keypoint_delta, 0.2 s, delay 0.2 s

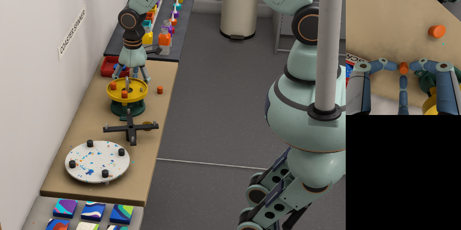R -112 1025 1631, -1 100 -1, -13 -1 -99, 30, tips 0 -23 132, 20 11 133, -20 12 132. Base. Camera 1840, 1 57 82, 100 -2 0

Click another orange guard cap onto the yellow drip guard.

R500503500499501491502501509t500506500i496498500m504498500 B500500500
